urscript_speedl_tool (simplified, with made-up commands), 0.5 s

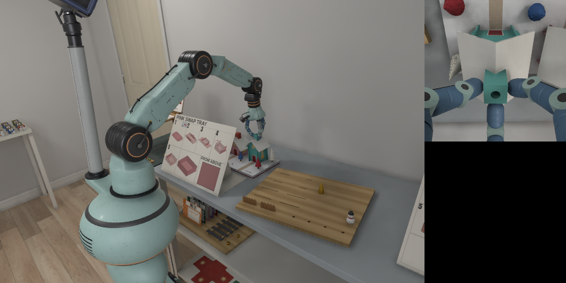R 167 549 1385, 8 99 7, -20 -5 98, 22, tips 0 -22 146, 19 12 146, -10 6 143. Base. Camera 701, -4 38 93, 99 10 0

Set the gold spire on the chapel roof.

speedl(in_tool([-0.008, -0.009, -0.045, 0.00, 0.00, 0.00]), a=5)
rq_move(172)
set_thumb([0.000, -0.013, 0.000])
set_index([0.014, 0.006, 0.000])
set_middle([-0.028, 0.016, 0.008])
set_base([0.000, 0.000, 0.000])
